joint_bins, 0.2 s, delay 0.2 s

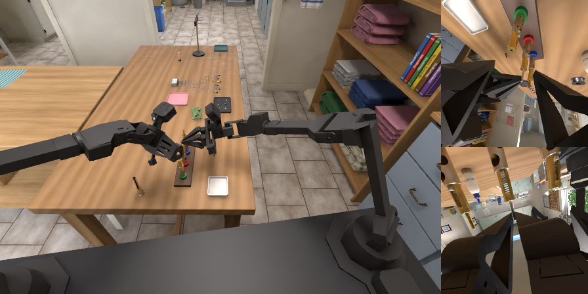R joints 40 32 88 102 47 -119, 429 31 134, 4 98 -20, -100 5 1, 4. L joints 54 9 96 -6 38 13, 376 61 146, 40 -45 -80, 70 71 -4, 56. Camera -127 -12 649, 70 -10 -71, -14 -99 0

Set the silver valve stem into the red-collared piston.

128 128 128 128 128 128 88 128 128 128 128 128 128 216
